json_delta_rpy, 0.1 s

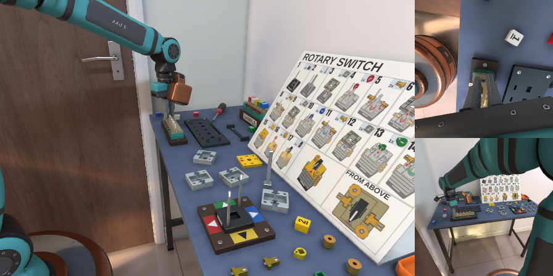R 512 368 832, 0 0 -100, 87 49 0, 12. Camera 488 -516 1119, 17 90 -40, 98 -19 0

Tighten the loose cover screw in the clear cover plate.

{"arm": {"position": {"x": 0.1, "y": -0.4, "z": 0.0}, "rotation": {"roll": 0.0, "pitch": 0.0, "yaw": 3.0}, "grip": 0.00}}
